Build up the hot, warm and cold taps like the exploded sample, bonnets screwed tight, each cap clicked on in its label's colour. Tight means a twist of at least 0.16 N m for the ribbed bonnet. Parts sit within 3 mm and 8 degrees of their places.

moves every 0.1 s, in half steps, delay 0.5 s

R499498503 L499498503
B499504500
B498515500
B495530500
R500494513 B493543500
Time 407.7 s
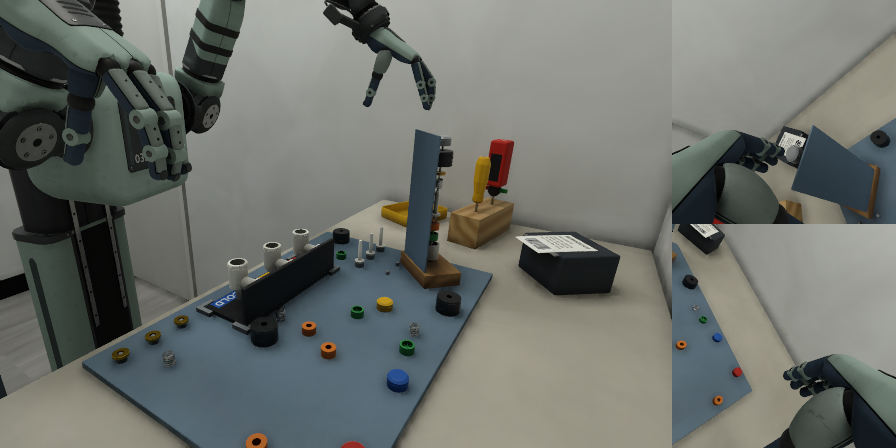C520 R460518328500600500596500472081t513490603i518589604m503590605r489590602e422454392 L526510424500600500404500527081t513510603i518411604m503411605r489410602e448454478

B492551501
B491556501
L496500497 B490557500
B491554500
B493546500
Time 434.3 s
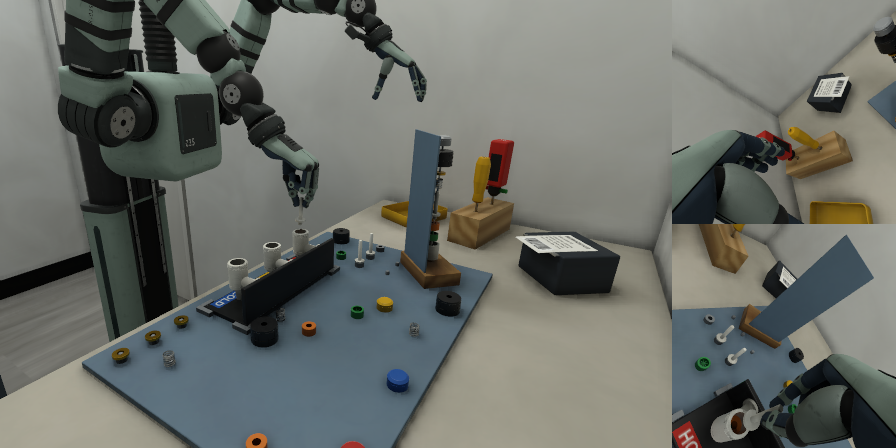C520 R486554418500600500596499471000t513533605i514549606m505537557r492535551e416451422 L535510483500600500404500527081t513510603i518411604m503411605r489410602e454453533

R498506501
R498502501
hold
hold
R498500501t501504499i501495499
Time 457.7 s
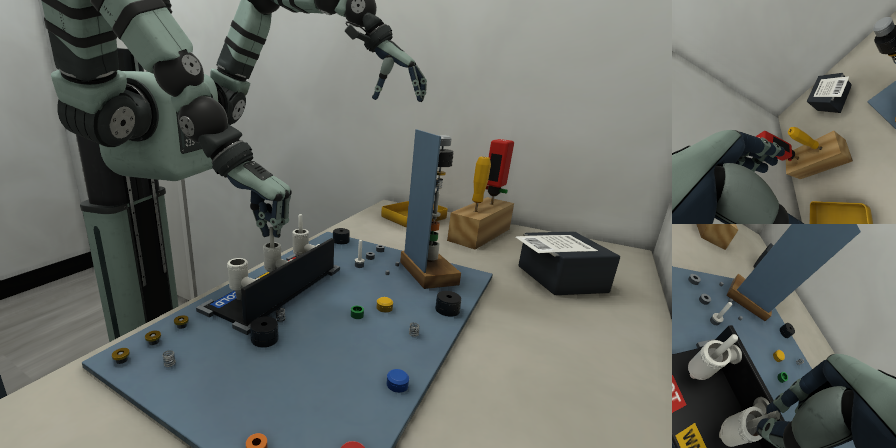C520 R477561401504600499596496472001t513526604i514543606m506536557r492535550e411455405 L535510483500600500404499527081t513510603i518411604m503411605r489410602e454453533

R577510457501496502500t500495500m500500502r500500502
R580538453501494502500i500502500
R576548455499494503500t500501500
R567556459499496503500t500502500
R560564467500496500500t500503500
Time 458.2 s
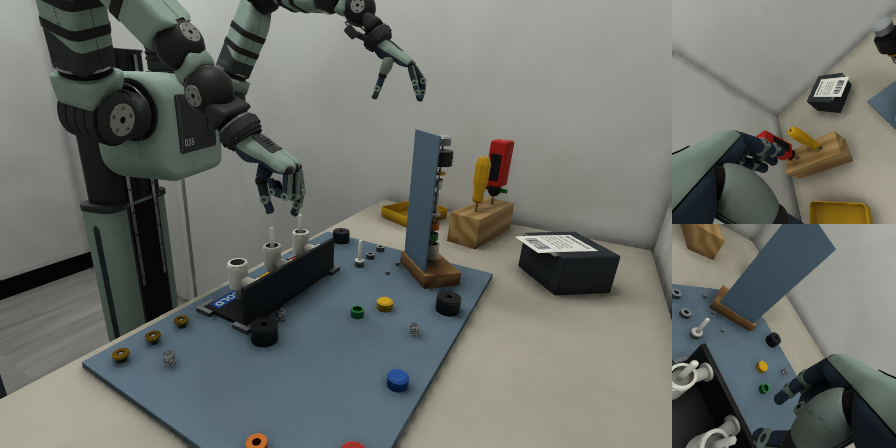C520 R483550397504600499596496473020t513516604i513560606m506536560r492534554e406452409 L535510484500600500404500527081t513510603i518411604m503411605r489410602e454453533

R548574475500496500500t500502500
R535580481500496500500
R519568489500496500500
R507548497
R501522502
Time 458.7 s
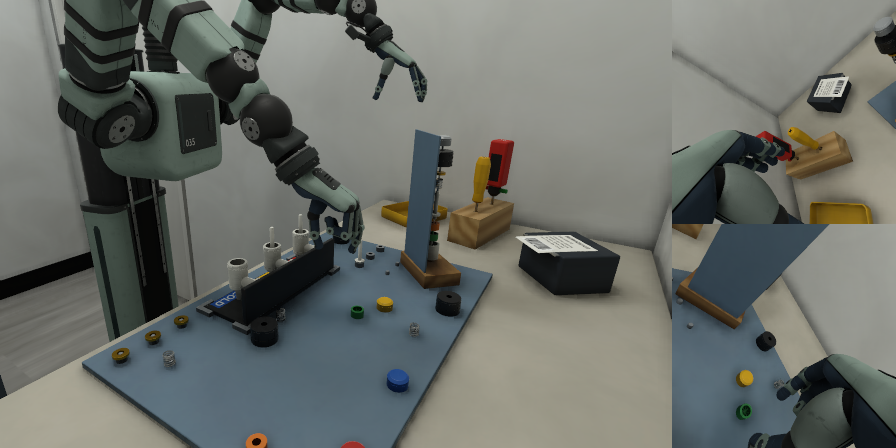C520 R504562385501600500597499477024t513514604i512564606m506536562r492534555e425463401 L535510483500600500404500527081t513510603i518411604m503411605r489410602e454453533

R497506504
hold
hold
R500508500t500501500i500498500
R499516498t500505500i500494500
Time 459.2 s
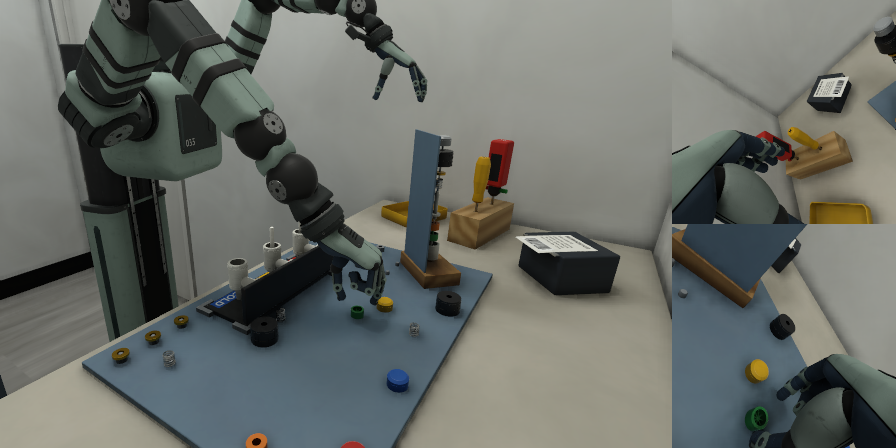C520 R511580381500600500598500480022t513515604i512564606m506536562r492534555e438478396 L535510483500600500404499527081t513510603i518411604m503411605r489410602e454453533

R499518498t500508500i500491500
R498514501t500510500i500494500
Rt500504500i500494500
Rt500503500i500496500
Rt500499500i500498500
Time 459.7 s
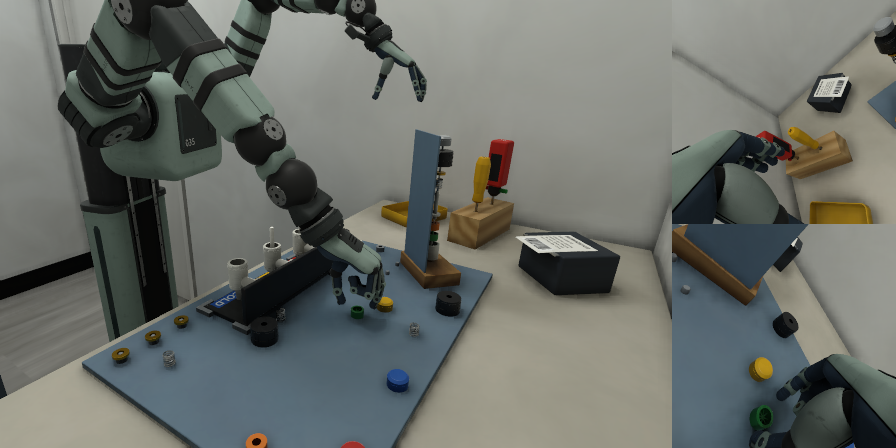C520 R511583381500600500598500480020t513516604i513562606m506536562r492534555e440481396 L535510483499600500404499527081t513510603i518411604m503411605r489410602e454453533

Rt500504499i501495498
Rt500507498i501493497m500500497r500500497
Ri501494498
Rt501507499i501494499
R499496503m500500497r500500498
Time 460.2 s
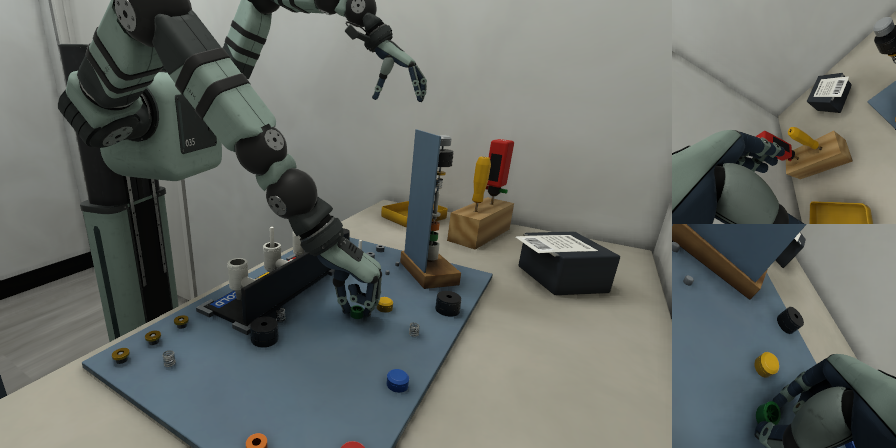C520 R511585381500600500598500480009t513523605i513554606m506536562r492534555e441482395 L535510483500600500404499527081t513510603i518411604m503411605r489410602e454453533

R499478503r500500498
R495458503i501493498m500500497r500500498
R478438504500502500500
R458426504500504500500m500500498r500501498
R435430507500504500500e433442503
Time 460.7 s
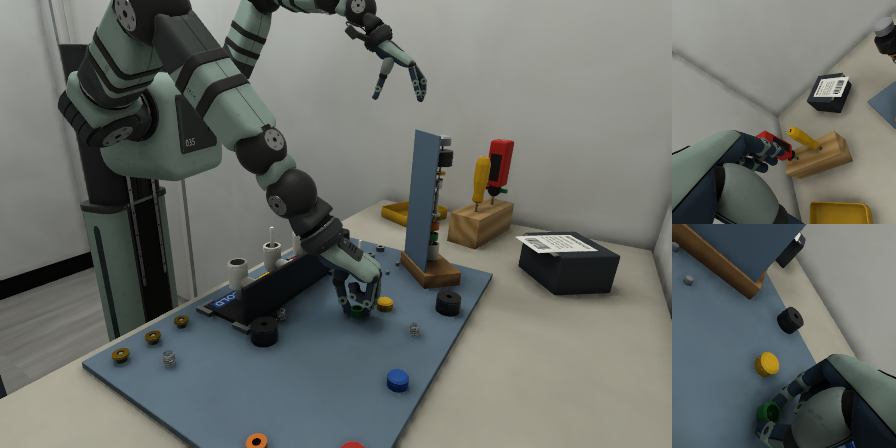C520 R511585381500600500598500480008t513524604i513553605m506536559r492534552e441482395 L535510483500600500404499527081t513510603i518411604m503411605r489410602e454453533

R416444509500504500500e425446500
R408458511500506500500e424454503
R405464510501506502500e420460505
R402472509501504502500
R405478510500504500500
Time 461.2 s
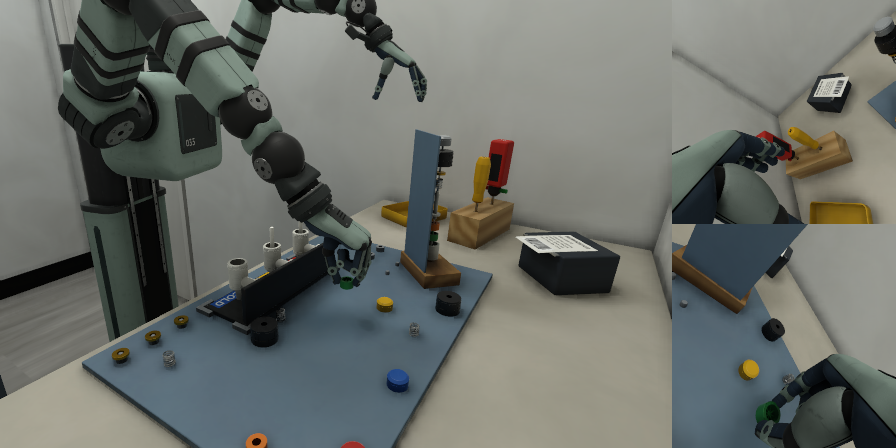C520 R505570381501600500598499478008t513524605i513553605m506537555r492535549e433472397 L535510483499600500404499527081t513510603i518411604m503411605r489410602e453453533

R416486509500504500500e438476514
R431492508e466476527
R454500506499502503500e492484526
R475506503e504492514
R490504502e507498506
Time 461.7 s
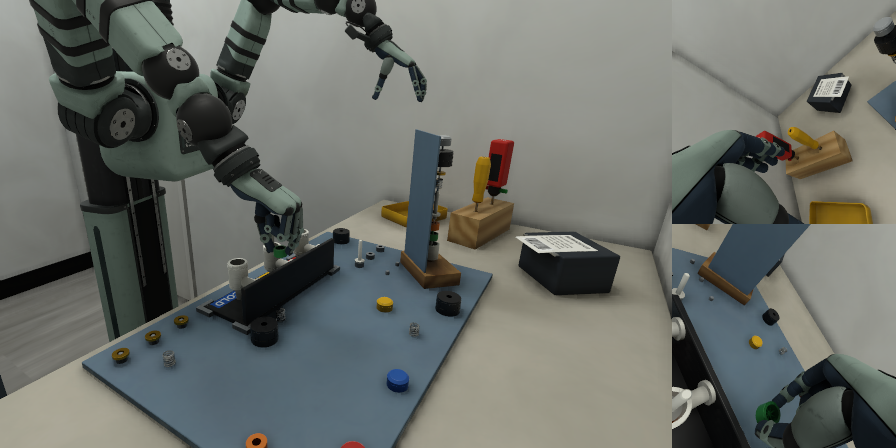C520 R479560383501600500596499473008t513524605i513553605m506537555r492535549e410459397 L535510483499600500404499527081t513510603i518411604m503411605r489410602e454453533

Re505500502
R496500502
R496498502
R498500501
R498508501e514504498
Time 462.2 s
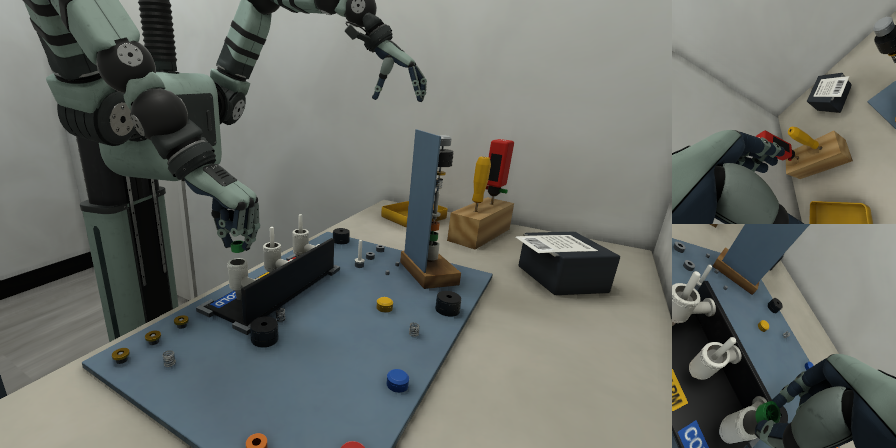C520 R466560384500600500596500471008t513524605i513553605m506537555r492535549e401454402 L535510483499600500404499527081t513510603i518411604m503411605r489410602e454453533

R496518502e522506496
R496518502e525506497
R498516501e526506499
R498510501e525504501
R498506501e520502504
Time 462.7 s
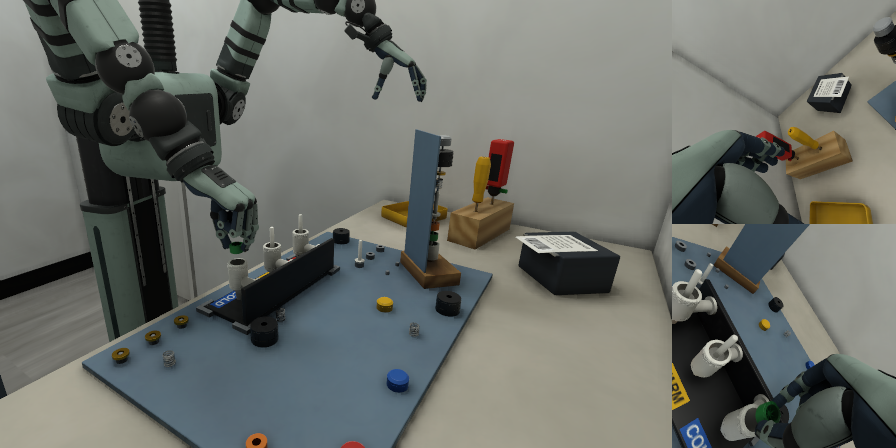C520 R465560384500600500596500471008t513524605i513553605m506537555r492535549e401455402 L535510483500600500404500527081t513510603i518411604m503411605r489410602e454453533

Re514502502
R499500503
hold
hold
hold
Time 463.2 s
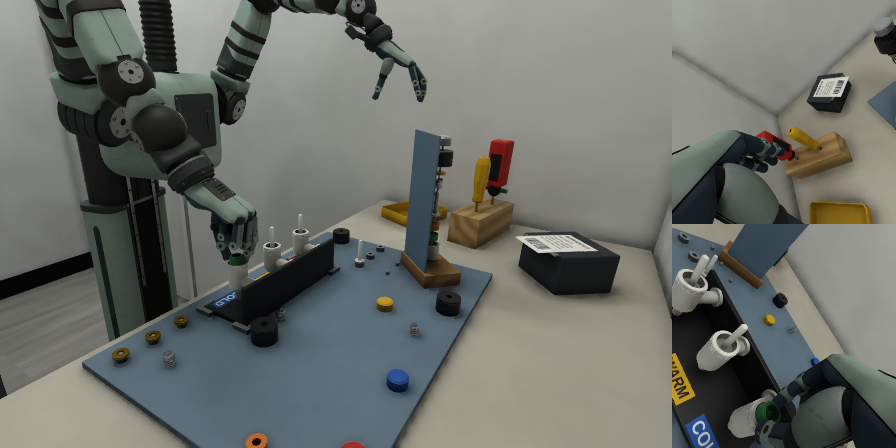C520 R465565384500600500596500471008t513524605i513553605m506537555r492535549e407456402 L535510483500600500404499527081t513510603i518411604m503411605r489410602e454453533

hold
Rt500507498i500494499m500501499r499501499
R498498505
hold
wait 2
R498500501t500503499i500496499e508502503
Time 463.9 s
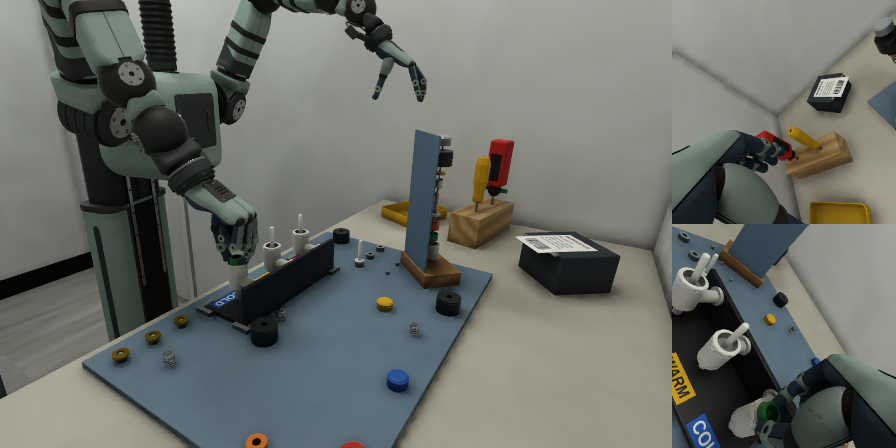C520 R465565384500600500596500471008t513524605i513553605m506537555r492535549e408456402 L535510483500600500404499527081t513510603i518411604m503411605r489410602e454453533

R498502501t501500500i500501500e514502507
Rt500499500e513502505
hold
Rt500499500i500502500
hold
